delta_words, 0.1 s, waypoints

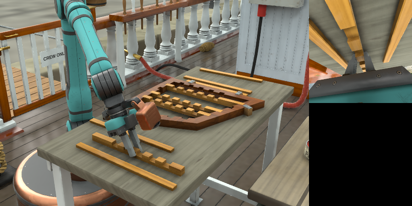R -65 605 979, 37 89 -27, 59 0 81, 21. Camera 625, 0 41 91, 100 1 0

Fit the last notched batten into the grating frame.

R right 5 up 50 away 9 tipaway 0 close 11
